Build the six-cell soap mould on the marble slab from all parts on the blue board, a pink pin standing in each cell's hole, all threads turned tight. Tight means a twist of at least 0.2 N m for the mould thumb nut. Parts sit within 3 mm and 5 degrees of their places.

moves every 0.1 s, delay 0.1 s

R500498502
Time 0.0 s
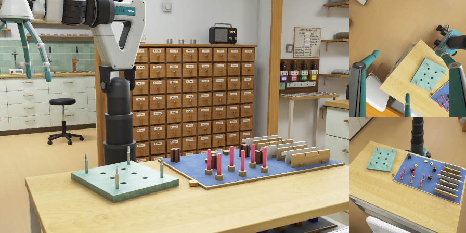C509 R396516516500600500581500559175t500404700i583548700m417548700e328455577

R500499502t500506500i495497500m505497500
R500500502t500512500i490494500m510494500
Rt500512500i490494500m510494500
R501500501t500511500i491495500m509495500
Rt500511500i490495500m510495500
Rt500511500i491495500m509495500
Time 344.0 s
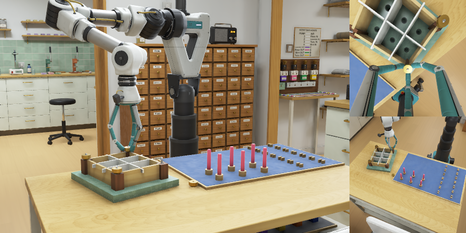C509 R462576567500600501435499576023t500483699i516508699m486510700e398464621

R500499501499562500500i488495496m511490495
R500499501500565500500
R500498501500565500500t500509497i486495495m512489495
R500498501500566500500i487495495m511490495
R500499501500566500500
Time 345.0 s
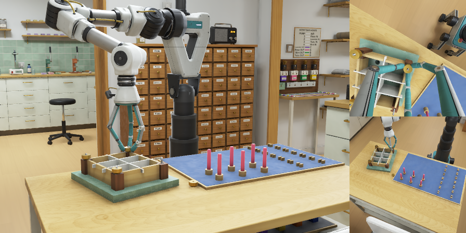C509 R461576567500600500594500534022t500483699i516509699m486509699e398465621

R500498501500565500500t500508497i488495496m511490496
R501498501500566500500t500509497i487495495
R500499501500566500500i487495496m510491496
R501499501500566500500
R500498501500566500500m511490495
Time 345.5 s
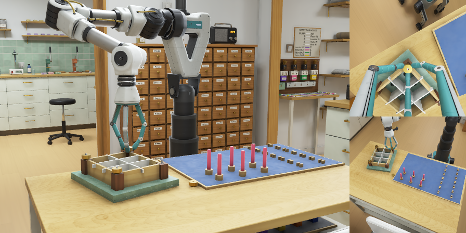C509 R461577567500600500580500439022t500482699i516509699m486509699e398465621

R501498501500562500500
R500499502500544500500i488496496m510490496
R501499502
R501498502500507500500i486498496
Rt500511497i484497495m511488495
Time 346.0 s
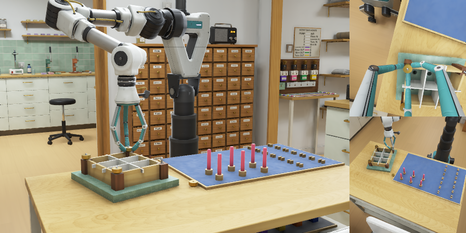C509 R461577567500600500524500403022t500482699i516507699m486509699e398464621

Rt500513496i482496494m513486494
Ri481496494m514485494
hold
hold
Rm514485493
hold
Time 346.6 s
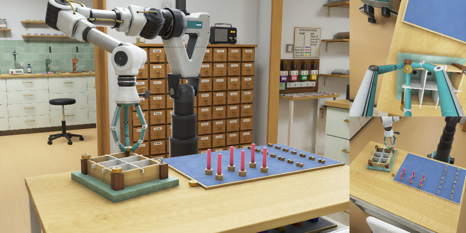C509 R461577567500600500523500403022t500482699i515508699m486509699e398465621

R501498501
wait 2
R500498502500512500500t500522492i472490488m525479487
R500498502500524500500t500533486i458482479m539472477
R499498502500533500500t500534485i458481478m540471476
R499497502500536500500i457481477
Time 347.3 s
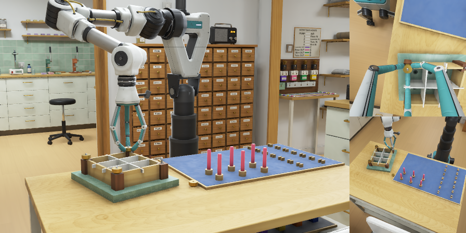C509 R461577567500600500512500401020t500483698i515508698m486509699e398465621

R498497502500536500500t500532486
R498497502500536500500i455482477m537469476
R498497503500533500500
R499497503500531500500i452487476m532466477
R499497503500528500500i450489476m531464477e498502502
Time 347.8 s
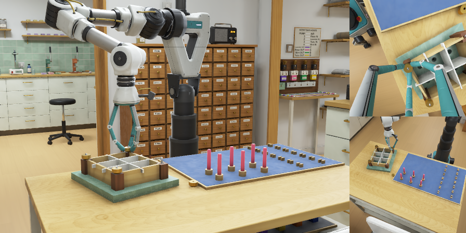C509 R461577567500600500460500408020t500484698i518504699m491512698e397464621

R500497503500525500500i449490476m529463478
R500497504500521501500
R500497504500518501500t501532487i448492476m528461478
R499497504500514501500
R499497504500511500500t501532487i447494475m527459477
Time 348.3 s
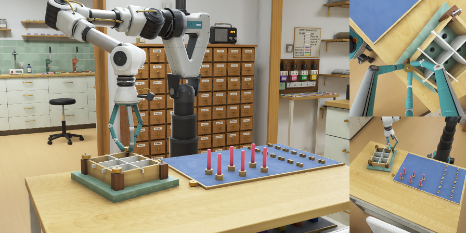C509 R461577568500600500431500428020t500484698i519503699m492512698e397464622

R499497503500507500500
Rt501532487i445495475m526458477
Rt501532487i444496475m526457477
Rt501532486i444497474m526456476
Rt502532487
Rt501524491i455493481m524467483
Rt500508497i485497496m508490496
Rt500499500i501500500m499500500
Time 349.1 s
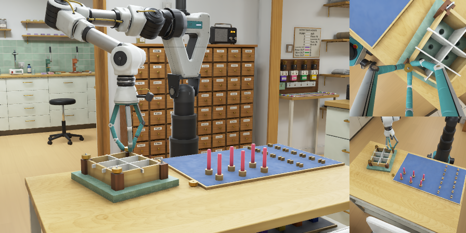C509 R461577568500600500424500434020t500484698i520503699m492511698e397464622

Rt500499500i500502500m498500500
Rt500499500i500502500m497500500
Rt500498500i499503500m497501500
R500499502t500494500i501505500m494502500
Rt500493501i500507500m491502501
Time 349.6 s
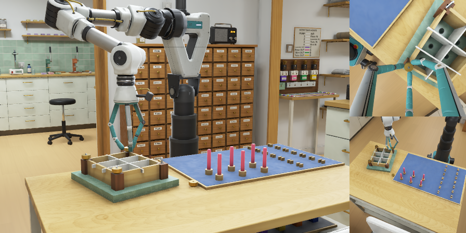C509 R461576568500600500424500435027t500481698i524504699m490513698e397464622

Rt500496501i499508500m491500501
Rm494499501
R501499501i498502500m497499500
R503499499t500499500i499500500m498499500
R504499498
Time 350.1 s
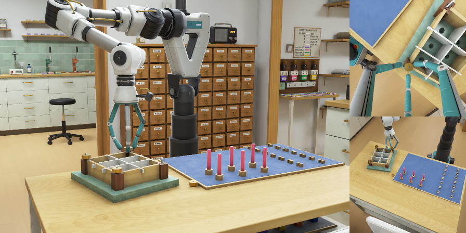C509 R460576568500600500424500435038t500475699i523513699m479513699e397464622

R504498498
hold
hold
R500499501
hold
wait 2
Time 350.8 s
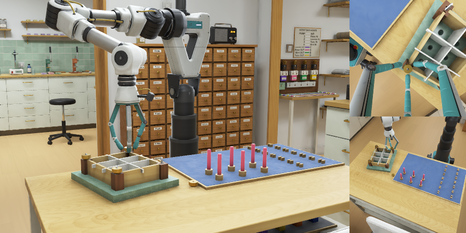C509 R461576567500600500424500435038t500474699i522513699m478513699e397465621

hold
R500499501
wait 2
R500498502
R500496502
R500490502
R501483501
R505477498
R511475493
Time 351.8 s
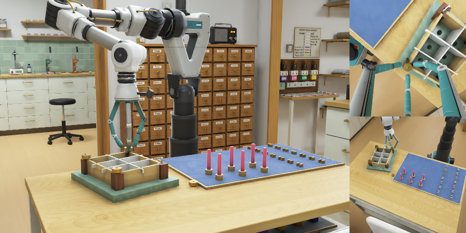C509 R461573567500600500424500435038t500474699i522513699m478513699e397464622

R521480486500497500500
R529487479500492500500
R529495480500476500500
R524498483500460500500
R519499486500448500500
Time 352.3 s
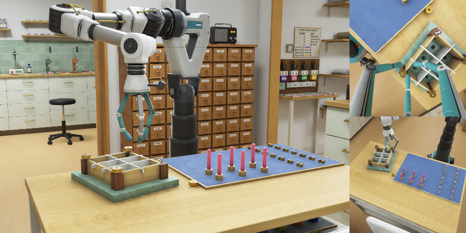C509 R471567560500600500436500423038t500474699i522513699m478513699e401470617

R519500487500444500500
R521501485500443500500
R524501484499442500500
R526502482499442500500e522518482
R528502480499442500500e526518480
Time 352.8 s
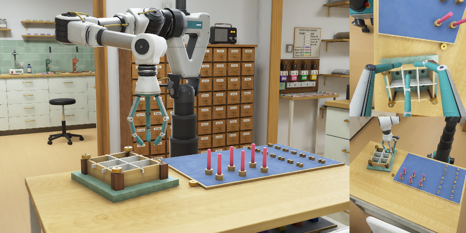C509 R480568553500600501515501401038t500474699i522513699m478512699e408478610

R530503478500443500500e529518479
R531504479500443500500
R529504480499443500500
R527504482499443500500
R523504484499443500500
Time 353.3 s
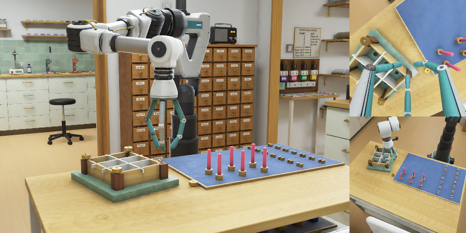C509 R493570543500600501586500448038t500474699i522513699m478512699e420486601

R522505485500443500500
R519505487500442500500
R519506487499445500500
R523510484499457500500e527508489
R527515480499471500500
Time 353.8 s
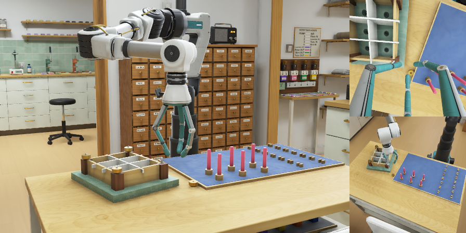C509 R502573536500600501595500530038t500474699i522513699m478512699e431491596

R528525481
R523532484499494500500
R514531491
R506524497
R501513501
